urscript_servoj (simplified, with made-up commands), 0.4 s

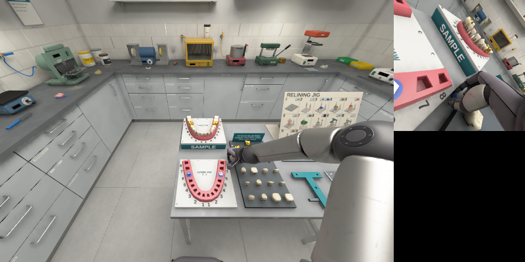R joints 131 28 12 108 33 12 -71, 533 -164 -3, 1 0 -100, 97 26 1, 8, tips 12 26 105, 12 56 106, 6 37 63, -8 34 55. Torso joints 763. Base. Camera 134 0 566, 74 1 -67, 2 -100 0
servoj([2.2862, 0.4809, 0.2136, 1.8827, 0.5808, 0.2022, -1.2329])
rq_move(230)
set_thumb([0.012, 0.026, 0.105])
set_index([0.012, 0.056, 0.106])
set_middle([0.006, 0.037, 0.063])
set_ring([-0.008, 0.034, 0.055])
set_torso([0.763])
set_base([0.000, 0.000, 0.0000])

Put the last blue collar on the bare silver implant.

servoj([2.2814, 0.4789, 0.2120, 1.8817, 0.5820, 0.1997, -1.2332])
rq_move(255)
set_thumb([0.012, 0.033, 0.105])
set_index([0.013, 0.045, 0.105])
set_middle([0.006, 0.037, 0.062])
set_base([0.000, 0.000, -0.0001])
